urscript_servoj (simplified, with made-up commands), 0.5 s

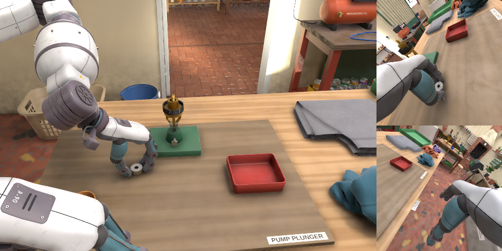R joints 114 54 -55 125 -116 98 -121, 684 -201 217, 0 0 -100, 100 0 0, 119, tips 21 -14 152, 30 130 154, 6 130 155. L joints 140 47 -112 124 57 -89 113, 692 181 31, 0 0 -100, -84 -55 0, 30, tips 22 -33 152, 34 -83 154, 9 -85 153. Torso joints 285. Camera 812 -402 581, 3 81 -58, 100 -3 0
right: servoj([1.9820, 0.9508, -0.9513, 2.1739, -2.0254, 1.7180, -2.1047])
right: rq_move(0)
right: set_thumb([0.021, -0.014, 0.152])
right: set_index([0.030, 0.130, 0.154])
right: set_middle([0.006, 0.130, 0.155])
left: servoj([2.4464, 0.8210, -1.9528, 2.1712, 0.9950, -1.5523, 1.9776])
left: rq_move(190)
left: set_thumb([0.022, -0.033, 0.152])
left: set_index([0.034, -0.083, 0.154])
left: set_middle([0.009, -0.085, 0.153])
set_torso([0.285])

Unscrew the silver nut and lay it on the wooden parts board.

right: servoj([1.9820, 0.9519, -0.9505, 2.1758, -2.0248, 1.7182, -2.1040])
left: servoj([2.4927, 0.8254, -1.9430, 2.1767, 1.0417, -1.5665, 1.9564])
left: rq_move(167)
left: set_thumb([0.021, -0.025, 0.153])
left: set_index([0.034, -0.087, 0.155])
left: set_middle([0.009, -0.087, 0.154])
